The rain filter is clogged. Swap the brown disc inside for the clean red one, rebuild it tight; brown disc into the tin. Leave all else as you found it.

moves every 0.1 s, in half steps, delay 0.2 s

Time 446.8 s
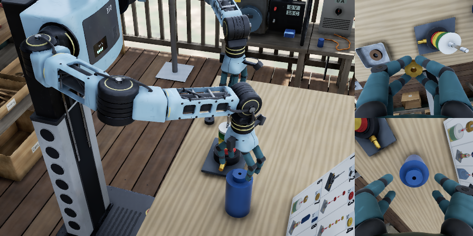C538 R533708460500600500570500428073t518455631i519545631m481545631r481455631e459639445 L535696533500600500454500411005t519510630i519489630m481488630r481511630e515637605

L474500405500464500500
L481516439499476498500
L489526468
L497522491
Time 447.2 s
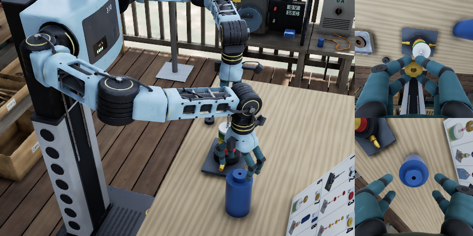C538 R533709460500600500570500428073t518455631i519545631m481545631r481455631e459639444 L530694515500600501478501402005t519510630i519489630m481488630r481511630e515637589

hold
L498504501
hold
hold
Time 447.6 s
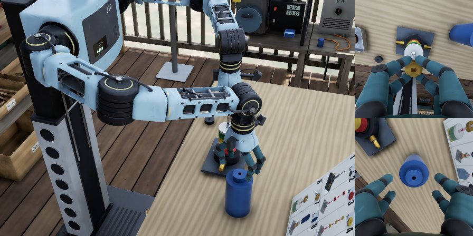C538 R533708460500600500570500428073t518455631i519545631m481545631r481455631e459639444 L530697513500600500482500402005t519510630i519489630m481488630r481511630e514639587

hold
Li501514494m501513494r501486493
L499500503
hold
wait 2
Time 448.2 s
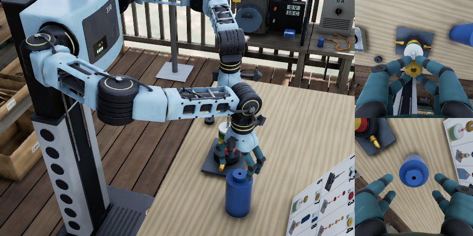C538 R533708460500600500570500428073t518455631i519545631m481545631r481455631e459639444 L530697513500600500482500402005t519510630i519489630m481488630r481511630e514639587

L499508503
L501514502i501514494m501513494r501486494
L501518502
L501516502i501514494m501513494r501486494
Li501514494m501513494r501486494
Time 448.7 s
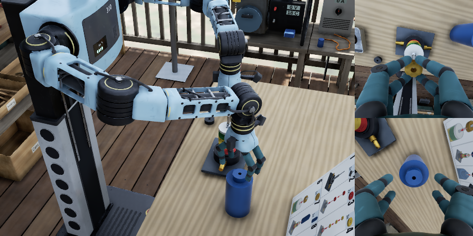C538 R533708460500600500570500428073t518455631i519545631m481545631r481455631e459639444 L530699513500600500482500402005t519510630i519489630m481488630r481511630e514640587

L498506501i501514494m501513494r501486494
Li501514494m501513494r501486494
Li501514494m501512494r501486494
Li501514494m501512494r501486494
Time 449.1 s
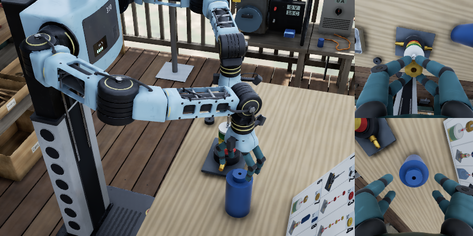C538 R533708460500600500570500428073t518455631i519545631m481545631r481455631e459639444 L530701513500600500482500402005t519510630i519489630m481488630r481511630e514641587

L499502503i502514494m502512494r502486493
L499514503i502514494m502512495r502486494
L499532503i502514494m502512495r502486494
L498548501i502514494m502512495r502486494
